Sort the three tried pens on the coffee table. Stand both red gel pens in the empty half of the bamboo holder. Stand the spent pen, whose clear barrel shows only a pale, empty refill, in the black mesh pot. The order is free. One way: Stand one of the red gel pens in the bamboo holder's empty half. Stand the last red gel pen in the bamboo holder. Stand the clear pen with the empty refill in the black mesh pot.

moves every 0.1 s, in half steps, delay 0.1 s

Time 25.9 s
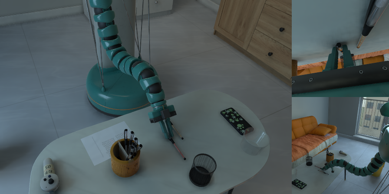C543 R538707408534568435589500546013e486673496

R494458487
R487434475501504495500
R478416467506510487500
R465402458513520478500
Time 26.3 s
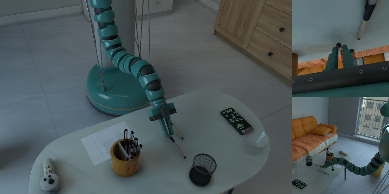C543 R536700405534568435589498545013e486670493

R459394452515530467500
R453400453520536460500
R451406457526540454500
R449408458527544451500
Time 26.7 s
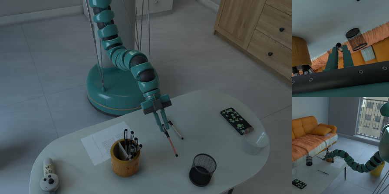C543 R528679396537567436593474526013e485660483

R449414463527544451500
R452426466529544452500
R454432470532542453500
R455434471533542454500
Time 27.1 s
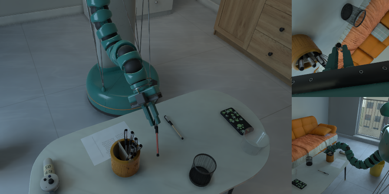C543 R517662388541567438580441488013e482648474

R455440476536542455500
R456446477537542457500
R458446476538542458500
R460452480541544459500
